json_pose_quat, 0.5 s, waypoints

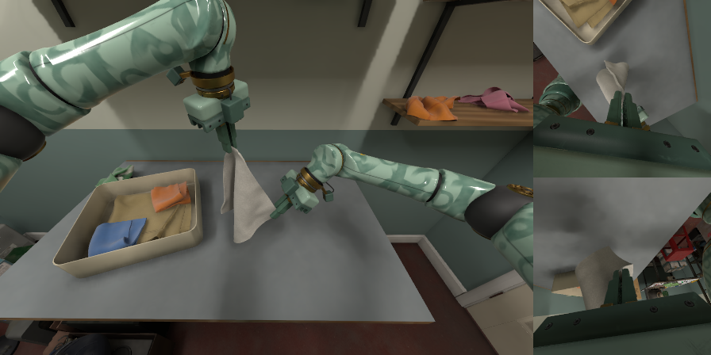R 474 -22 157, -18 65 -74, -96 -29 -2, 3. L 504 83 357, 17 -2 -99, 77 -62 15, 5. Base. Head 0 40. Camera 154 0 557, 77 0 -64, 0 -100 0
{"right": {"position": [0.474, -0.022, 0.157], "rotation": [0.221, -0.751, 0.555, 0.283], "gripper": 0.003}, "left": {"position": [0.504, 0.083, 0.357], "rotation": [0.048, 0.898, 0.430, 0.071], "gripper": 0.005}, "base": [0.000, 0.000, 0.000], "head": [0.001, 0.698]}

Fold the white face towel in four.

{"right": {"position": [0.516, -0.057, 0.195], "rotation": [0.190, -0.762, 0.604, 0.139], "gripper": 0.000}, "left": {"position": [0.533, 0.097, 0.341], "rotation": [0.100, 0.845, 0.524, 0.045], "gripper": 0.007}, "head": [-0.002, 0.693]}
